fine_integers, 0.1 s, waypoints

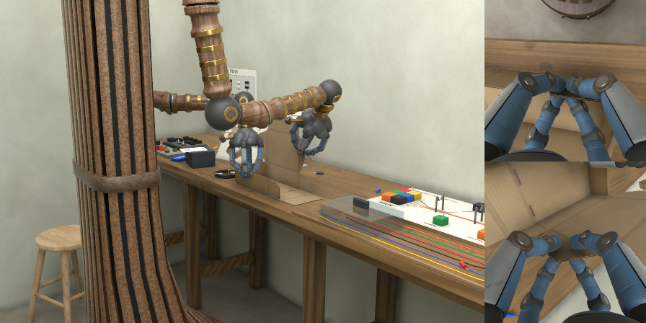R 577 -93 171, 8 59 -80, 84 39 37, 24, tips 0 -21 179, 22 0 179, 0 22 179, -22 0 179. L 433 69 55, -6 -18 -98, -75 65 -7, 3, tips 0 14 177, 14 2 176, 1 -9 178, -9 0 178. Base. Camera -645 -1663 594, 51 83 -23, 85 -52 -1
57689,-9302,17055,-13676,-24126,-8523,2416,0,-2145,17914,2181,-19,17906,-26,2231,17882,-2206,18,17918,43298,6916,5547,12413,-27355,2132,324,0,1380,17734,1377,158,17607,111,-904,17789,-885,36,17770,0,0,0

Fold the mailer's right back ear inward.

58080,-9447,17071,-11322,-25228,-8994,2182,0,-2039,17824,2140,-19,17912,-26,2090,17888,-2091,18,17923,43231,6991,5040,12388,-27354,2069,0,-400,-369,16660,-30,-1245,16743,-189,2594,14996,2717,725,14769,-8,58,4
